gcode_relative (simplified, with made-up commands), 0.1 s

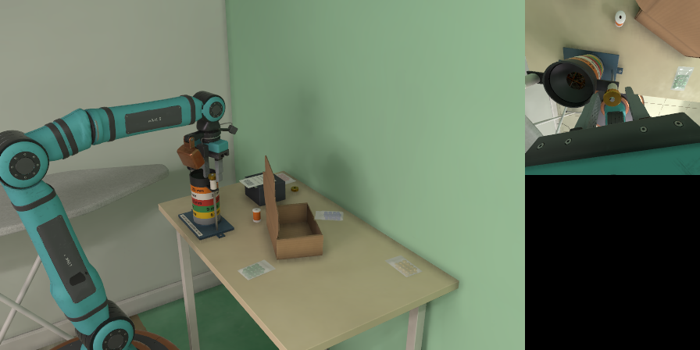R 483 25 207, 0 0 -100, 23 -97 0, 45. Camera -273 -1287 870, 54 74 -41, 80 -60 -3

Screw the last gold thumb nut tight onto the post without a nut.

G91 G1 X2.4 Y1.5 Z8.9 A0.0 B0.0 C0.4 S45.0
